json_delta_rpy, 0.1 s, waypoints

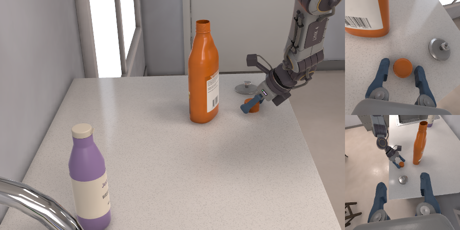R 350 -220 1186, 1 79 -61, 99 7 10, 72. L 330 3 931, 53 -41 -74, -61 -79 0, 54. Base. Camera 480 1166 1511, 5 -89 -46, -100 -3 -4

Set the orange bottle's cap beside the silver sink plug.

{"left": {"position": {"x": -10.0, "y": -0.3, "z": 20.0}, "rotation": {"roll": 0.3, "pitch": 0.0, "yaw": 0.0}, "grip": 0.99}, "base": {"forward": 0.4, "left": 0.2, "turn_left": 0.0}}
